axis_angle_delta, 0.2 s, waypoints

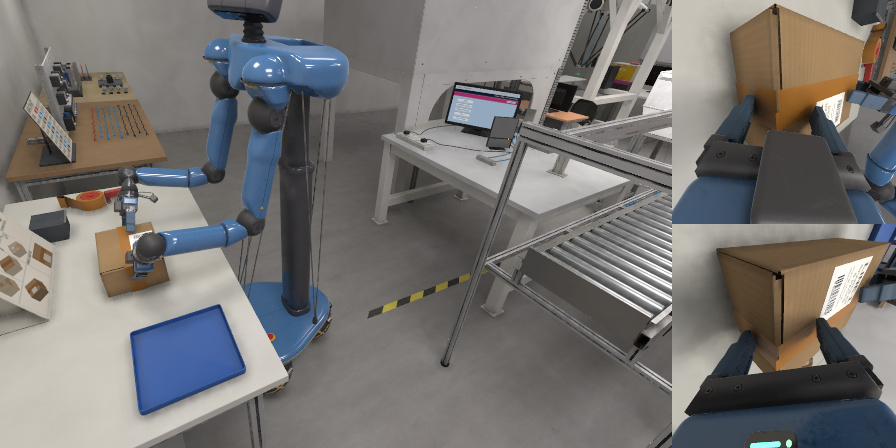R 532 -84 90, 22 67 -71, -22 74 64, 86. L 525 137 90, 24 -67 -70, -20 -74 65, 82. Base. Camera 475 1246 870, -46 -71 -53, -86 51 6

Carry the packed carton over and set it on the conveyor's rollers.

right position: -0.2 0.9 -0.1; rotation: 0.82 -0.06 0.56 1.4; gripper: 8.0
left position: 0.1 -0.9 0.0; rotation: -0.99 -0.17 0.00 1.1; gripper: 7.8
base: 0.0 0.0 0.0
